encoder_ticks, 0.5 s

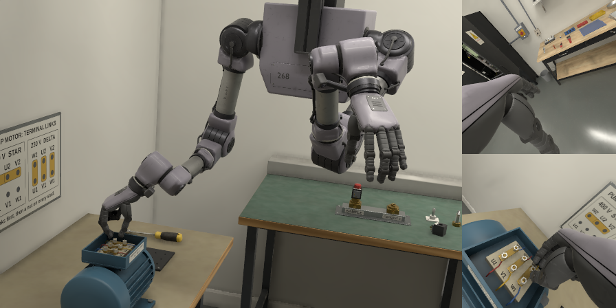R joints -15 12 99 -23 -70 72, 356 -429 226, 0 0 -100, 47 -88 0, 13, tips 15 32 124, 22 61 125, 5 61 125, -11 40 66, -27 37 59. L joints 42 -13 102 -36 -110 20, 564 263 599, 0 0 -100, -80 -61 0, 96, tips 15 12 123, 26 -105 124, 5 -106 125, -16 -106 122, -40 -102 103. Torso joints 719. Base. Camera 1638 436 883, -89 -37 -26, -40 91 7
1882,2188,3170,1786,1255,2867,13,15,32,124,22,61,125,5,61,125,-11,40,66,-27,37,59,2523,1903,3208,1635,799,2278,96,15,12,123,26,-105,124,5,-106,125,-16,-106,122,-40,-102,103,719,0,0,2048

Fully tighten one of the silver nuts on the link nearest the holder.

1764,2408,3237,2262,1573,2239,13,15,33,124,22,61,125,5,61,126,-11,40,66,-27,37,59,2523,1902,3208,1635,800,2278,96,15,12,123,26,-105,124,5,-106,125,-16,-106,122,-40,-102,103,719,0,0,2048
